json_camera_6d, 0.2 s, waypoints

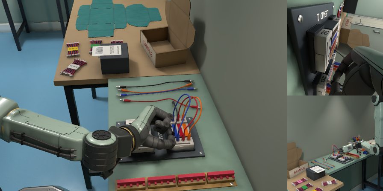R 87 112 775, 87 29 39, -10 -68 72, 0, tips 22 44 129, 25 65 132, 8 55 76, -13 51 68. Base. Camera 633, 1 -77 -64
{"arm": {"position": [0.087, 0.112, 0.775], "rotation": [-0.478, 0.669, 0.569, -0.099, -0.685, 0.722], "gripper": 0.000, "thumb": [0.022, 0.044, 0.129], "index": [0.025, 0.065, 0.132], "middle": [0.008, 0.055, 0.076], "ring": [-0.013, 0.051, 0.068]}, "base": [0.000, 0.000, 0.000]}

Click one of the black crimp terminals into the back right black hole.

{"arm": {"position": [0.085, 0.113, 0.776], "rotation": [-0.479, 0.669, 0.568, -0.099, -0.685, 0.722], "gripper": 0.000, "thumb": [0.024, 0.054, 0.124], "index": [0.027, 0.056, 0.126], "middle": [0.008, 0.055, 0.076], "ring": [-0.013, 0.051, 0.068]}, "base": [0.000, 0.000, 0.000]}
